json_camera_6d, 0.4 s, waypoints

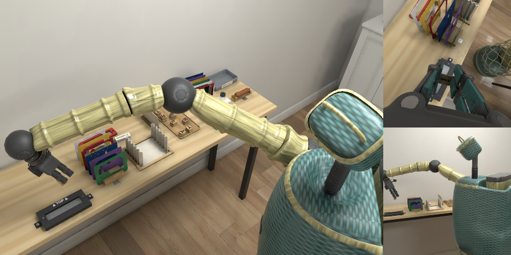R -442 156 1257, 21 46 86, 78 45 -43, 25. Base. Camera 1179, 6 -73 -68
{"arm": {"position": [-0.442, 0.156, 1.257], "rotation": [0.585, -0.766, 0.265, 0.782, 0.449, -0.432], "gripper": 0.025}, "base": [0.000, 0.000, 0.000]}

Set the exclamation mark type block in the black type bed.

{"arm": {"position": [-0.490, 0.235, 1.259], "rotation": [0.703, -0.685, 0.192, 0.663, 0.532, -0.527], "gripper": 0.020}, "base": [0.000, 0.000, 0.000]}
